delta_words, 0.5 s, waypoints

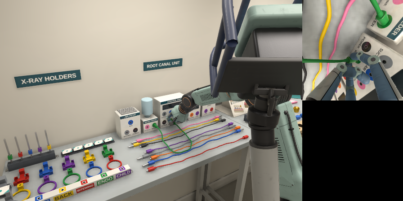R 115 512 1004, -27 75 60, -32 -66 68, 21, tips 0 29 102, 12 -5 142, -13 -4 143. Base. Camera 553, -1 36 93, 100 2 0

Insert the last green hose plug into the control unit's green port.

R right 2 near 2 tipaway 0 close 15t500500500i481503492m521502491 B500499500
